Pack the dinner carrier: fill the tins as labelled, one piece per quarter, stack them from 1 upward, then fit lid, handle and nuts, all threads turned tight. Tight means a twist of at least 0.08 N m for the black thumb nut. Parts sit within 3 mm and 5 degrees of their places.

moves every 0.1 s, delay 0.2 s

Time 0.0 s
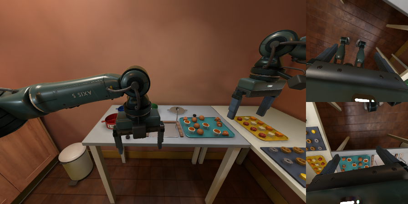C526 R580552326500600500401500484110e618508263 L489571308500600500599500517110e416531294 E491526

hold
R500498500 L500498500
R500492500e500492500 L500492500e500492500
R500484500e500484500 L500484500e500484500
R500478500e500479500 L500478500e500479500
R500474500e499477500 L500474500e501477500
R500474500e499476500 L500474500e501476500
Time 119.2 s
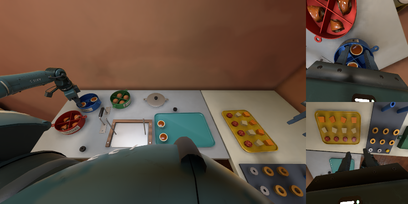C549 R628587292500600500530500405037e633544218 L379626357499600500437499578050e376545285 E516549

L547482480
L550486479
L552486479499499499500
L551486479499498499500
L551486480500498499500
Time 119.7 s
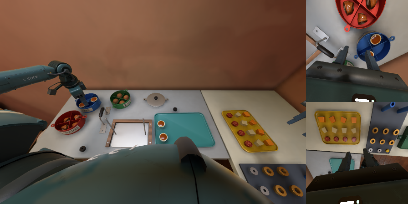C549 R628587292500600500530500405037e633544218 L400616349499600501436499577050e374543281 E516549

L551486479500498500500
L550486479
L550486479499499499500
L551486479499498499500e512500523
L551486479e516499527
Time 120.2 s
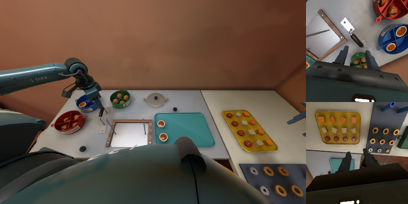C549 R628587292500600500530500405037e633544218 L427608338499600501433499575050e375543284 E516549

L551486479500498500500
L551486478
L551486479
L551487479500498500500
L551489479
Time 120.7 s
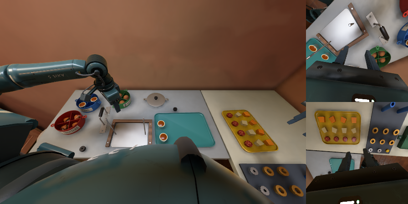C549 R628587292500600500530500405037e633544218 L455601326500600501431499573050e385544299 E516549

L551491479499498499500e546498534
L551494479e550497531
L551498479500499499500
L551503479500498500500
L547516480
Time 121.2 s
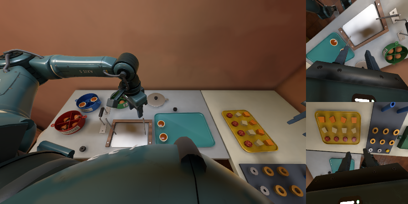C549 R628587292500600500530500405037e633544218 L482595315500600500429500571050e408544318 E516549

L540529483500498499500
L531541487
L522549491500499499500
L516554493500499499500
L512554495500499499500e513527495
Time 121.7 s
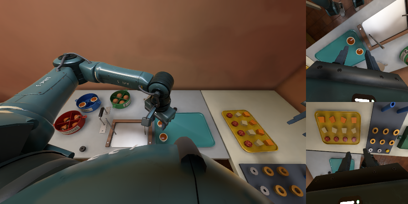C549 R628587292500600500530500405037e633544218 L506606306500600500427500569050e434551326 E516549

L506544497
L502532498500499500500
L501517500
L501506500
hold
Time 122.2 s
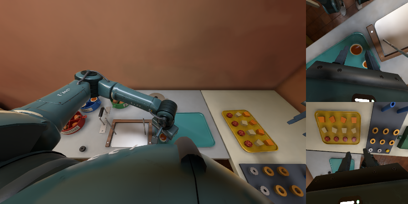C549 R628587292500600500530500405037e633544218 L511631303500600500426500567050e440564324 E516549

hold
L499508500
L500515500500499499497
L500511499
L500504500500500500497
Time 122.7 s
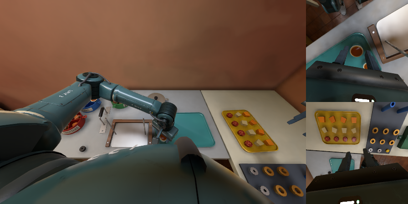C549 R628587292500600500530500405037e633544218 L511634303500600500426500567050e440565323 E516549

L500500500
L500500500500500500497
hold
hold
hold
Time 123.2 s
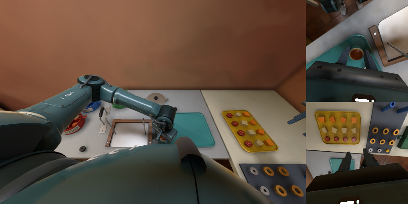C549 R628587292500600500530500405037e633544218 L511637303501600500425500567042e440567323 E516549

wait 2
L500485500
L500470500500499500500
L497458502500495500500
L494453503500490500500
L490449505500487500500
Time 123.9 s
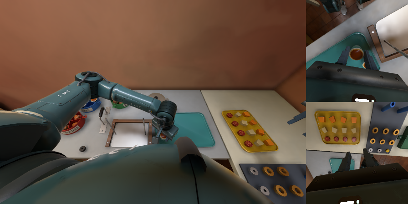C549 R628587292500600500530500405037e633544218 L511628303501600500424501565042e440564324 E516549

L487448506500486500500e486472504
L484448508500486501500e484470503
L481451509500486501500e480471501
L472461513500486500500e468478496
L462472517499486500500
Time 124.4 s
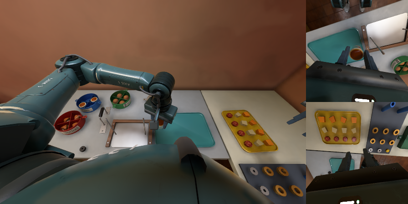C549 R628587292500600500530500405037e633544218 L504601306501600501411500545042e433551326 E516549

L454485521499486501500
L451495523500486501500
L450503523500486500500
L450507523500486500500
L450511523500486501500
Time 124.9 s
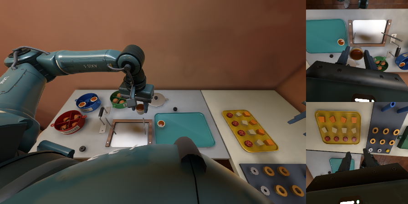C549 R628586292500600500530500405037e633544218 L482590316501600500402501520042e410543319 E516549

L451514522500486501500
L452515522500486500500
L452515522500486500500
L453516522500487500500e477496471
L453516522501487501500
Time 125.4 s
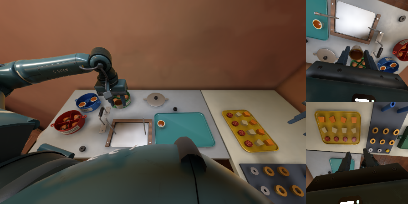C549 R628586292500600500530500405037e633544218 L455597328501600500400501494042e387545301 E516549

L452515522501486501500
L452516522500486501500
L452515523500486500500
L453515522501486500500
L452516522501486501500
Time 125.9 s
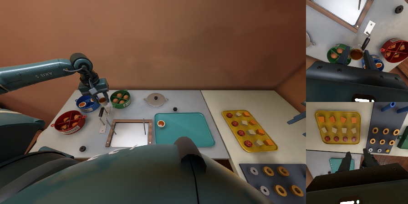C549 R628587292500600500530500405037e633544218 L427607341501600500406500466042e376544286 E516549

L452517522500486501500
L453519522500486500500
L456521521500487500500
L464519516500489501500
L475514511501492501500
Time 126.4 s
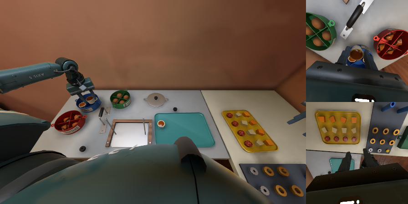C549 R628587292500600500530500405037e633544218 L403615352500600500417500445042e375544284 E516549

L488508506501496500500
hold
hold
hold
L500499500
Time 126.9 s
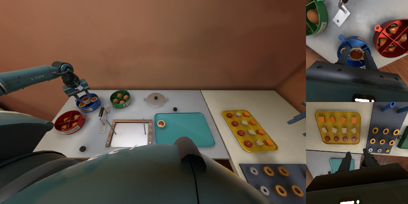C549 R628587292500600500530500405037e633544218 L394621356500600501422501437042e376546285 E516549

hold
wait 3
L501507500500499501500
L501516501
L500522500
L499523500
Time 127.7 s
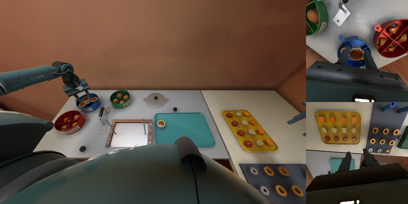C549 R628587292500600500530500405037e633544218 L394621356500600501423500437042e376546286 E516549

L500521500e504502507
L500517500
L500512500500500500500
L500510499499500500503
L500506500
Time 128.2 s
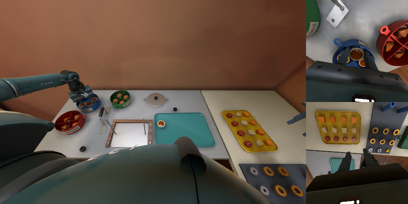C549 R628587292500600500530500405037e633544218 L394633356499600501423500437042e378548289 E516549

hold
hold
hold
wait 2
L500482500
L502466500500500500505
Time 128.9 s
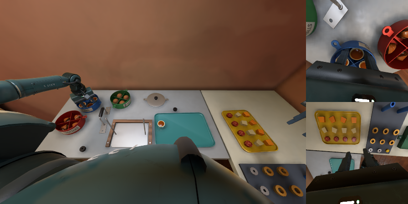C549 R628587292500600500530500405037e633544218 L394636356499600500423499437045e379549290 E516549

L514462497500501500500
L527469492500502500500
L540478490500503500500
L548487487500503499500
L553494486500503499500
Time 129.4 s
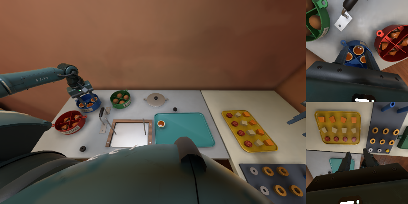C549 R628587292500600500530500405037e633544218 L400621354499600500422500438050e377546286 E516549

L553497485500503500500
L553499485499503500500
L553499486499503499500
L553499486500503499500e516504522
L553499485500502500500
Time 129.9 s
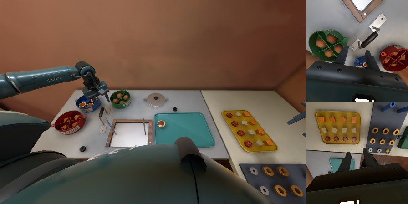C549 R628587292500600500530500405037e633544218 L428617347499600500418500442050e380547292 E516549

L553498486500502500500
L553499486500503500500
L553499485500503500500
L553499486500503499500
L553499486500503499500e537506526
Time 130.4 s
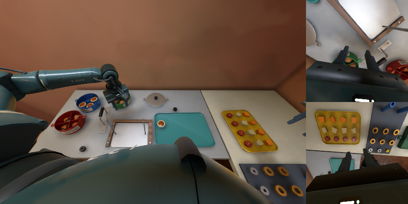C549 R628587292500600500530500405037e633544218 L456617340499600501416500446050e391551305 E516549

L553499486499503500500
L552499486500503500500
L553500486500503499500
L553501485500503499500
L551504486500503500500
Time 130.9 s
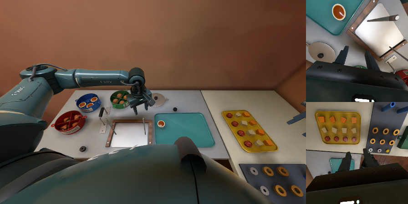C549 R628587292500600500530500405037e633544218 L485616332500600500413500451050e412555319 E516549

L540520489500503500500
L526536493500503499500
L514538496e514516498
L505529499500501499500
L501516500
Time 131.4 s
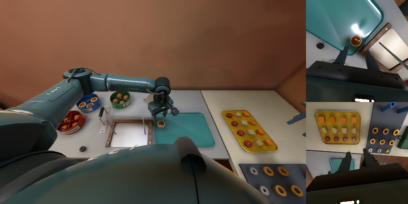C549 R628587292500600500530500405037e633544218 L508625326500600500410500456050e433562324 E516549

hold
hold
L499500500
hold
hold
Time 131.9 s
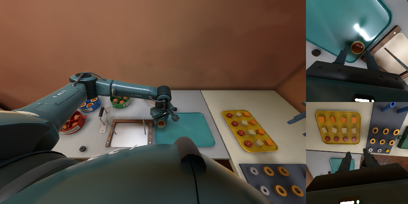C549 R628587292500600500530500405037e633544218 L510632326501600500410501456050e435565323 E516549

hold
L500501500
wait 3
L500507500
L500514499500501501497
L500512499
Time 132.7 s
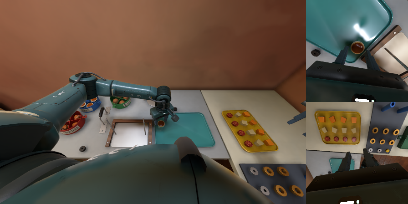C549 R628587292500600500530500405037e633544218 L510633326501600500410501456050e435565323 E516549

hold
L500500500501500500497
hold
L500500500500500500497
hold
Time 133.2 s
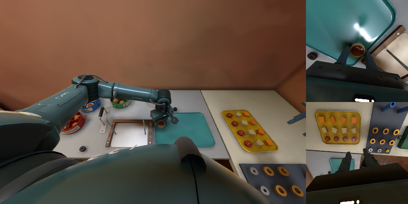C549 R628587292500600500530500405037e633544218 L510637325500600500410500457044e436567322 E516549

hold
hold
hold
L500486501
L499470501
L496458502500499500500
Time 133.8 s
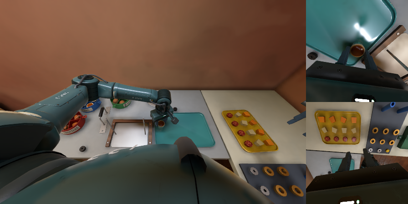C549 R628587292500600500530500405037e633544218 L509636325499600500410500457042e436567322 E516549

L490457503500498500500
L475468510500497500500
L459482516500497500500
L450492519500497500500
L448496520
